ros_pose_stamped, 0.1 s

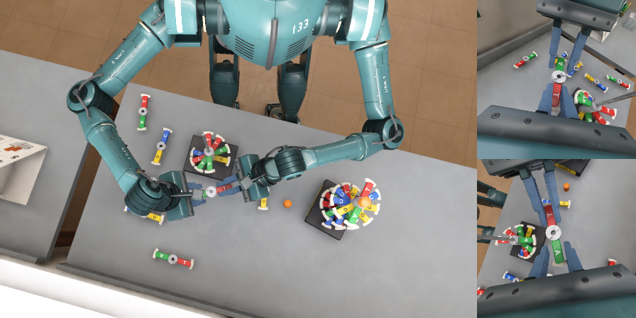R 489 -182 190, -12 46 -88, 97 25 0, 30. L 473 -119 188, 21 -76 -62, -97 -26 -1, 15. Base. Camera 584 -87 1110, -20 1 -98, 0 100 1
right_pose: {position: {x: 0.4889, y: -0.1823, z: 0.1903}, orientation: {x: -0.592, y: -0.768, z: -0.149, w: 0.192}}
right_gripper: {position: 0.0299}
left_pose: {position: {x: 0.4733, y: -0.1189, z: 0.1885}, orientation: {x: 0.714, y: -0.549, z: 0.347, w: 0.263}}
left_gripper: {position: 0.0148}
base: {forward: 0.0000, left: 0.0000, turn_left: 0.000}

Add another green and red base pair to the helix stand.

right_pose: {position: {x: 0.4969, y: -0.2114, z: 0.2112}, orientation: {x: -0.602, y: -0.759, z: -0.152, w: 0.196}}
left_pose: {position: {x: 0.4731, y: -0.1191, z: 0.1887}, orientation: {x: 0.713, y: -0.549, z: 0.347, w: 0.263}}
left_gripper: {position: 0.0000}
